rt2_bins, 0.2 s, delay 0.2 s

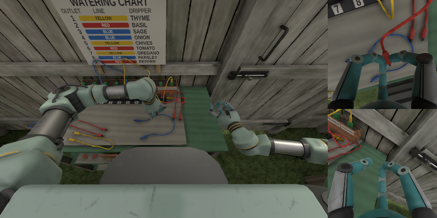R 480 -301 161, 97 10 -22, 10 -100 -1, 17, tips 0 -34 147, 8 4 147, -6 3 146. L 471 51 99, 17 -11 -98, 24 -96 15, 7, tips 0 25 130, 6 3 132, -3 0 132. Base. Head 0 53. Camera 100 -2 632, 60 0 -80, 0 -100 0

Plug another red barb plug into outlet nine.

0 128 128 128 128 128 128 226 128 128 128 128 128 128 128 128 128 126 128 111 128 129 129 220 128 132 131 132 126 135 124 126 134 128 128 128 128 128
